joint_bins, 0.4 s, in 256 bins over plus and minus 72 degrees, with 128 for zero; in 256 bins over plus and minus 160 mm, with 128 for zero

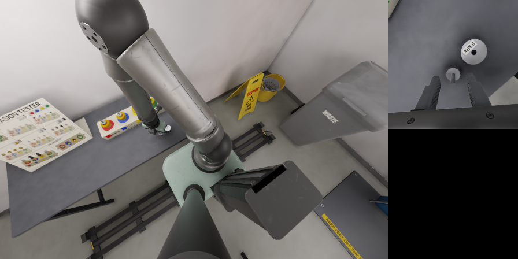R joints -25 32 4 141 -14 7 88, 314 151 47, 0 0 -100, -71 -70 0, 40. Torso joints 534. Base. Camera -19 120 755, 31 -20 -93, -53 -85 0

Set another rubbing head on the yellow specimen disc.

125 136 125 127 128 121 128 93 128 128 128 128
